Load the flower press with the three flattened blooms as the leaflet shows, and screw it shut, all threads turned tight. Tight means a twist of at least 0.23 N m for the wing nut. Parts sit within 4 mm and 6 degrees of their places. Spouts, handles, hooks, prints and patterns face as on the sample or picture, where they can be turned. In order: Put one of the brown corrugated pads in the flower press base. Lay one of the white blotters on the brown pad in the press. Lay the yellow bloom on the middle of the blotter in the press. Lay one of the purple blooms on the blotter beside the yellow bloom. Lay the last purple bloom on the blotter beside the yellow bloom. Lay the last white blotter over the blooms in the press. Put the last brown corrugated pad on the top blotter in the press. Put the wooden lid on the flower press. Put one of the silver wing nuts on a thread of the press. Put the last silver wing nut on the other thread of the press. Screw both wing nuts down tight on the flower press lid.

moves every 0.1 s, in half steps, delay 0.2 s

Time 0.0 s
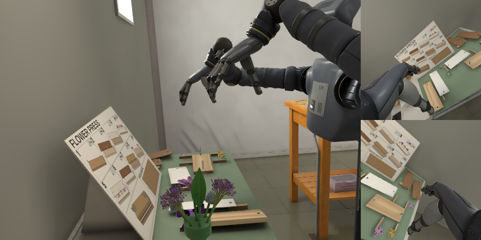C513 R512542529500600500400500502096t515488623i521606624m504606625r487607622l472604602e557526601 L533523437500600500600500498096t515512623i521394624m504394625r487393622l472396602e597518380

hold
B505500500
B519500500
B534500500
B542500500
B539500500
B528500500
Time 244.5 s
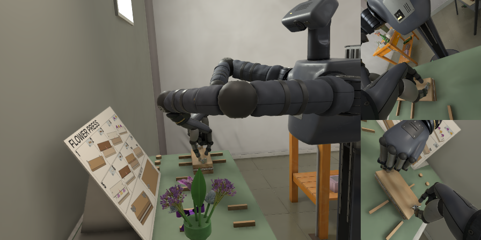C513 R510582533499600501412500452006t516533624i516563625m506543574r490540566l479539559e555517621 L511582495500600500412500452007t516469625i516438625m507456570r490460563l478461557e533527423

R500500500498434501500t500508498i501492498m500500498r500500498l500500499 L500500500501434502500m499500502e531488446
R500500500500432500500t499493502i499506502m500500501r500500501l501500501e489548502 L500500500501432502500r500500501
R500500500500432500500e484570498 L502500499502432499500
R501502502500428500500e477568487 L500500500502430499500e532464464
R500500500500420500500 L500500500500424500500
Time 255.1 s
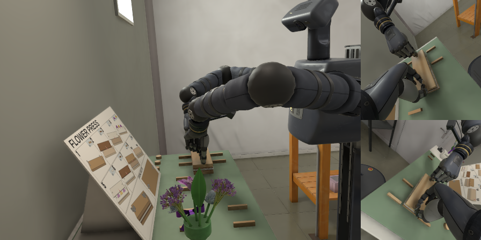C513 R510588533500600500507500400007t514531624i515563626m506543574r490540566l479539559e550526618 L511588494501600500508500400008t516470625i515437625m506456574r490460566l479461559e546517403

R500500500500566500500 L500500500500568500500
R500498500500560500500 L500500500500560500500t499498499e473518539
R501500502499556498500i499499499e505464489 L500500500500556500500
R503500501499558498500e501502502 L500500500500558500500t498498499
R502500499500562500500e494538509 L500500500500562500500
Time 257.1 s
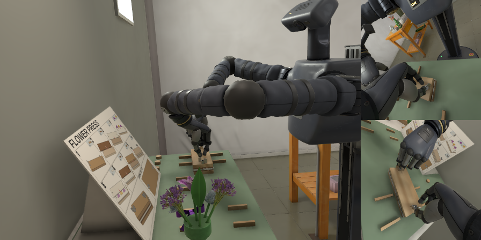C513 R510583533500600500428501430007t515531624i515562625m506543574r490540566l479539560e556515622 L511583495500600500429500430000t515464623i516443624m506456573r490460565l479461559e535526418

R500500500500432500500e488560503 L500500500498434501500
R500500500500430500500e483580499 L502498499500432500500
R499502503500426500500 L500500500500426500500
R500500500500420500500 L500500500500422500500
R502498499498426501500 L501498502501428502500e527434489
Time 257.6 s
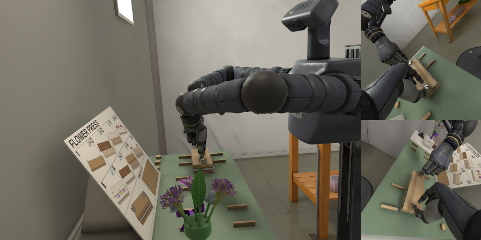C513 R510583533500600500484500401007t515531624i515562625m506543574r490540566l479539560e555526623 L511583494501600500486500401007t515469624i515438625m506456574r490460566l478461560e543521405

R502500499498438501500 L503498501503440501500e521420510
R500500500500448500500 L501498502502448499500
R501502502500452500500 L500498500499450498500e510434529
R500500500500452500500 L500500500499450498500e505464518
R500500500501450502500 L501500502500450500500e497504502
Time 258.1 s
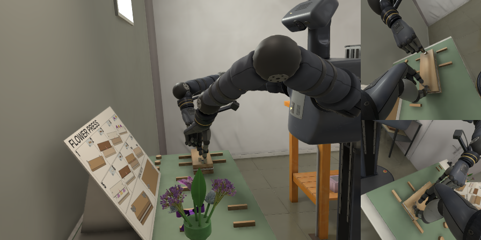C513 R510582533500600499544499410007t515531624i515562625m506543574r490540566l479539560e547533614 L511583495500600500544500410007t515469624i515438625m506456574r490460566l478461560e549504404

R499500498501448502500 L500500500500448500500e489534491
R499500498502446499500 L497500499500444500500e483544492
R500502500502430499500 L497500499500428500500
R500502500501414502500e469484432 L498500501498412501500
R500500500501408502500e471474428 L499498503498406501500
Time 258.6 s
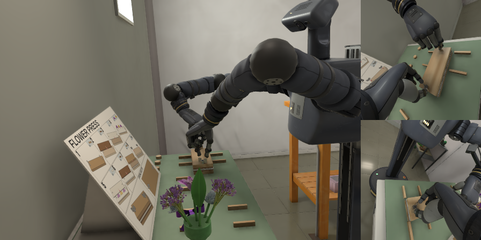C513 R510582533500600500582500443007t515531624i515562625m506543574r490540566l479539560e540534604 L511583494501600500582499443007t515469624i515438625m506456574r490460566l478461560e548505406

R500498500500412500500e479458432 L501498502500412500500
R500498500500444500500 L500500500500444500500
L500500500
hold
hold
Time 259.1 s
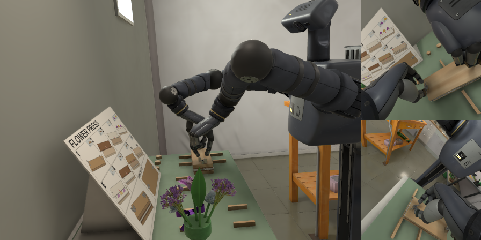C513 R510582533500600500600500508007t515531624i515562625m506543574r490540566l479539560e533527587 L511583495500600501600500507007t515469624i515438625m506456574r490460566l478461560e540504420

hold
R502516499500492500500e497500492 L502514499498498501500
R502530499500486500500e496498486 L502528496
R500530500500490500500e495500489 L502530499
R500520500t500503500i501496500e497496492 L500520500t500495500i500504500
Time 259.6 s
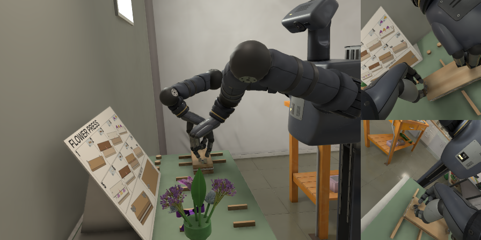C513 R510585533500600500599500512007t515531624i515562625m506543574r490540566l479539560e533527587 L511585494500600500600500508007t515469624i515438625m506456574r490460566l478461560e539505421

R500510500500508500500t500504500 L500510500500506500500t500494500i501505500
R501502502500520500500i501495500 L502504499500518500500i501505500
R498502501500544500500t500499500i500499500 L500502500500540500500t500498499i501504499
R498502501500568500500t500504499i500495498m500500499r500500499l500500499e514502546 L500502500500560500500t500494497i501508497m500501498r500500498l501500498e523500448
R498502501500582500500t502508498i501492497m500500497r500500497l501500497 L500502500500570500500t499489496i502512495m500500497r500500497
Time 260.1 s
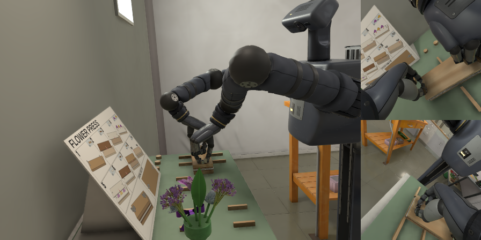C513 R510588533500600500600500503004t515532624i516560626m506543574r490540566l479539560e533527586 L511588494500600500600500498004t516466625i516439626m506456574r490460566l478461560e539507420

R500502500500584500500t502511497i501489496 L501502502499572498500t499488496l501500497
R500502500498584501500m500500497r500500497e531496568 L503502501499572498500m500500497r500500497l501500497e527496461
R498502501498582501500m500500497r500500497l501500497 L503502501502570499500m500500497r500500497
R498500501500574500500t503510497m500500497 L503502501502562499500t500490497m500500497r500500497l501500498
R498500501500566500500m500500497r500500497e533488550 L503502501501556497500m500500497r500500497l500500498
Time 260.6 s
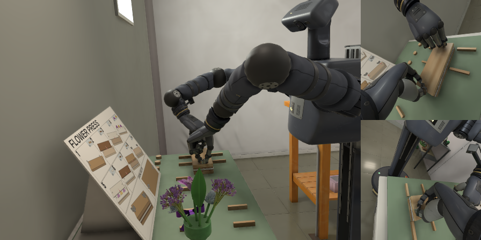C513 R510588533500600500575500434002t513533624i516558625m506543571r491540563l479539557e539527602 L511588494500600499578500438002t517465624i516440625m506456571r490460563l479461556e545507408

R497500499498560501500t504511497m500500497r499500497l500500498 L500500500499552498500
R500500500498552501500 L500500500500548500500t499490497m500500497r500500497l500500498e497528485
R500500500498548501500m500500497r500501497l500501498 L500500500501548502500
R499500498500546500500 L499500498500548500500m500500497r500499498l500499498
R499500498500538500500m500500497r500501498l500501499 L502500499500540500500
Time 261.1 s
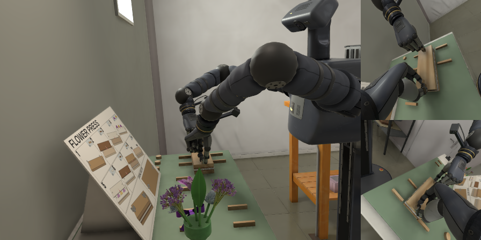C513 R510588533500600500527500404003t512533624i516558625m506544567r490540559l479539553e547524614 L511588494500600500539500408002t518465624i516440625m507456567r491460559l479461554e548507405

R500500500500522500500 L503500501500522500500m500500497
L500500500500508500500m500499498r499499499l500499499
Rm500501498r500502499l500501499 L500500500
hold
R500500500500508500500 L500500500500508500500t498490497r500499499l500499499
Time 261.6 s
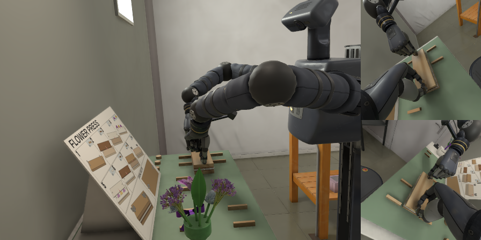C513 R510588533500600500505500400003t512533624i516558625m506544564r490541557l479541552e551522618 L511588494500600500517500401002t518465624i516440625m507455563r490459557l478459552e546516402

R500500500500528500500e513478508 L500500500500532500500
R498500501500546500500 L500500500500550500500
R498502501500554500500 L502500499500556500500e481532518
R500500500500546500500 L502500499500550500500
R500500500500524500500t506511497r499501500 L501500502500528500500
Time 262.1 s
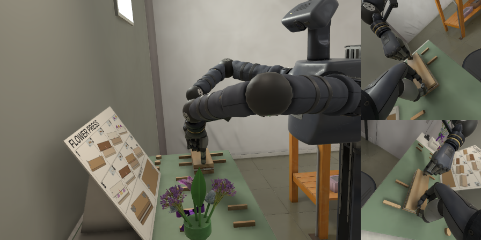C513 R510588533501600500481500402003t512533624i516558625m506545562r490542556l478541551e553518620 L511588494500600500491500400002t518465624i516440625m507455563r490458556l478458551e545522403

L500500500
hold
hold
R500502500501524502500e503484498 L500500500500524500500
R501502502501546502500e507480500 L500500500500548500500t496491497r500499500
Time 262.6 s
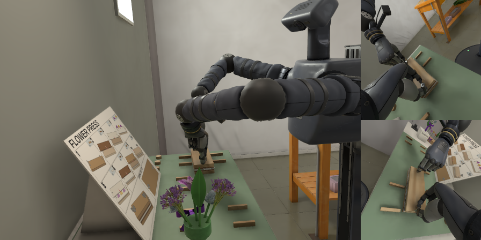C513 R510588533501600500466500406003t512533624i516558625m506545562r490543556l478541551e555512619 L511588494500600500474500404002t518465624i516440625m507455563r490458556l478458551e542525406

R501502502500552500500e506492501 L500500500499558498500
R500502500499550498500e501510504 L500500500497554499500
R498500501500532500500 L500500500500534500500
R500500500500512500500 L502500499500512500500
hold
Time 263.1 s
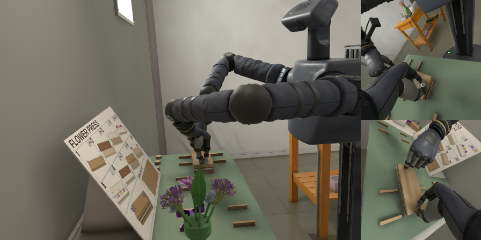C513 R510588533500600500434500425003t512533624i516558625m506545562r490543556l478541551e556510620 L511588495500600500437500422002t518465624i516440625m507455563r490457556l478458551e537528413

R500500500
hold
R498500501500506500500 L500500500500504500500
R500502500502524499500 L502500499500524500500
R501502502502542499500 L502500499500546500500
